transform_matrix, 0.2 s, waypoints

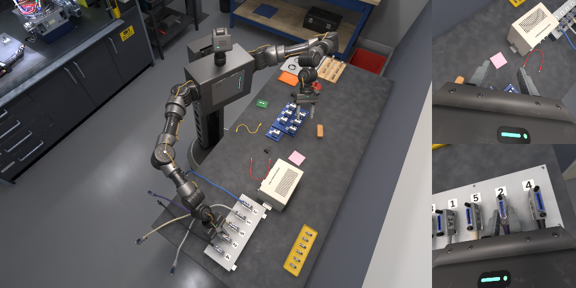R 750 -429 61, 59 24 -77, 38 -92 0, 18. L 508 235 287, 55 -32 -77, -50 -86 0, 60. Base. Camera 949 -575 1332, -45 27 -85, 54 84 -2
right matrix: 0.711 0.383 0.589 0.750 0.296 -0.924 0.243 -0.429 0.637 0.002 -0.771 0.061; gripper: 0.018
left matrix: 0.664 -0.502 0.554 0.508 -0.385 -0.865 -0.322 0.235 0.641 0.000 -0.768 0.287; gripper: 0.060
base: 0.000 0.000 0.000

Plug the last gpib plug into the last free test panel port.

right matrix: 0.717 0.385 0.582 0.750 0.297 -0.923 0.246 -0.429 0.631 -0.004 -0.776 0.051; gripper: 0.000
left matrix: 0.666 -0.502 0.552 0.510 -0.386 -0.865 -0.321 0.234 0.639 0.001 -0.770 0.286
